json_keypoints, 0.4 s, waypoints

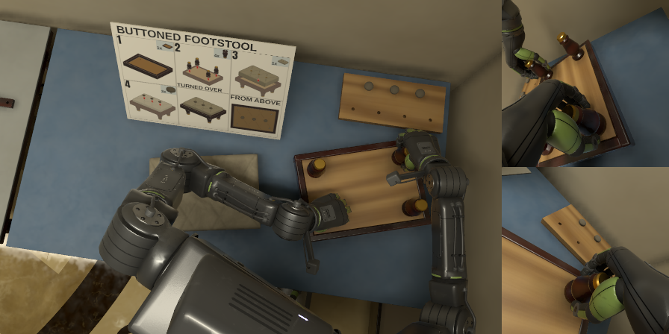R 545 -142 77, -1 -1 -100, 80 60 -2, 42, tips 15 18 124, 21 75 125, 4 75 125, -13 75 121, -28 76 109. L 294 -68 80, -1 0 -100, -76 65 1, 44, tips 15 -18 124, 21 -76 125, 4 -77 126, -12 -76 122, -28 -78 109. Base. Camera 129 47 1236, 15 10 -98, 55 -83 0
{"right": {"points": [546.9, -140.2, 197.1, 520.5, -160.6, 77.8, 570.0, -123.0, 76.6], "thumb": [15.1, 18.1, 124.4], "index": [20.7, 75.5, 125.5], "middle": [3.7, 75.2, 125.0], "ring": [-12.9, 75.3, 121.4], "little": [-28.0, 76.1, 109.2]}, "left": {"points": [295.2, -67.8, 200.3, 269.6, -47.3, 80.6, 318.1, -88.3, 80.1], "thumb": [15.3, -18.1, 124.2], "index": [21.0, -76.5, 125.4], "middle": [3.8, -76.7, 125.5], "ring": [-12.3, -75.9, 122.0], "little": [-27.5, -78.3, 109.5]}, "base": [0.0, 0.0, 0.000]}

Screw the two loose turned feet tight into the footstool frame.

{"right": {"points": [547.2, -140.8, 197.0, 526.9, -152.9, 77.3, 564.1, -129.5, 76.7], "thumb": [15.8, 31.1, 121.7], "index": [20.8, 68.1, 124.2], "middle": [4.1, 72.8, 124.2], "ring": [-12.9, 70.5, 121.4], "little": [-27.8, 72.2, 109.0]}, "left": {"points": [294.8, -67.5, 199.6, 277.4, -50.2, 79.9, 310.1, -83.1, 79.4], "thumb": [15.4, -25.2, 123.3], "index": [21.0, -72.9, 124.9], "middle": [4.2, -74.3, 125.0], "ring": [-12.3, -71.4, 122.0], "little": [-27.5, -73.1, 109.5]}, "base": [0.0, -0.1, 0.000]}
